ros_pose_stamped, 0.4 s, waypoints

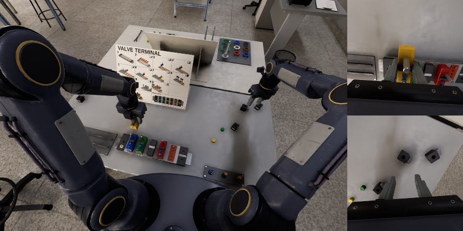R 571 -360 108, 0 0 -100, 28 -96 0, 43. L 396 215 130, 0 1 -100, -15 -99 -1, 30. Base. Head 6 57. Camera 44 6 737, 54 5 -84, 10 -100 0
right_pose: {position: {x: 0.5712, y: -0.3605, z: 0.1078}, orientation: {x: -0.990, y: -0.140, z: 0.002, w: 0.000}}
right_gripper: {position: 0.0426}
left_pose: {position: {x: 0.3957, y: 0.2146, z: 0.1298}, orientation: {x: -0.997, y: 0.073, z: 0.000, w: 0.003}}
left_gripper: {position: 0.0297}
base: {forward: 0.0000, left: 0.0000, turn_left: 0.000}
head: {pan: 0.098, tilt: 0.990}

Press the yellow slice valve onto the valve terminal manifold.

right_pose: {position: {x: 0.6081, y: -0.4158, z: 0.0909}, orientation: {x: -0.963, y: 0.270, z: 0.000, w: 0.000}}
left_pose: {position: {x: 0.3358, y: 0.1133, z: 0.1498}, orientation: {x: -0.997, y: 0.073, z: 0.003, w: 0.000}}
left_gripper: {position: 0.0000}
base: {forward: 0.0001, left: -0.0001, turn_left: 0.000}
